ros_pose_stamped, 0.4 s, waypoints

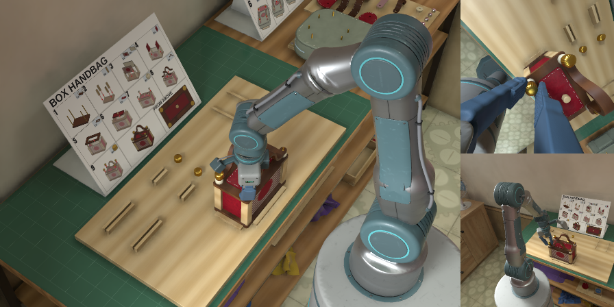R 381 69 165, 12 -11 -99, 72 -68 16, 20. Camera -260 774 1404, 45 -46 -76, -71 -70 0
pose: {position: {x: 0.3810, y: 0.0689, z: 0.1652}, orientation: {x: 0.916, y: 0.393, z: 0.032, w: 0.076}}
gripper: {position: 0.0198}

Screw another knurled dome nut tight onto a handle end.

pose: {position: {x: 0.3813, y: 0.0685, z: 0.1651}, orientation: {x: 0.916, y: 0.394, z: 0.032, w: 0.075}}
gripper: {position: 0.0348}
